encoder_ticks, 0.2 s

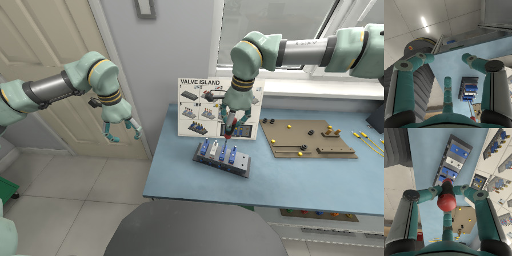R joints 112 25 -109 97 -98 93 -119, 500 -99 1019, -1 2 -100, 93 -37 -1, 25, tips 0 -22 146, 17 9 145, -19 9 146. L joints 88 54 -80 111 -130 122 32, 457 278 980, 0 1 -100, 96 27 0, 62, tips 0 39 147, 34 -19 146, -34 -20 146. Torso joints 358. Base. Head 5 46. Camera 107 8 1393, 69 6 -72, 8 -100 0
3327,2333,803,3154,934,3103,691,25,0,-22,146,17,9,145,-19,9,146,3052,2658,1133,3316,567,3432,2407,62,0,39,147,34,-19,146,-34,-20,146,358,0,0,2048,2101,2568

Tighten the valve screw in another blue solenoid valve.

3321,2336,808,3159,925,3105,832,10,-2,0,134,5,0,139,2,-11,130,3052,2657,1133,3316,567,3432,2407,62,0,39,147,34,-19,146,-34,-20,146,358,0,0,2048,2101,2568
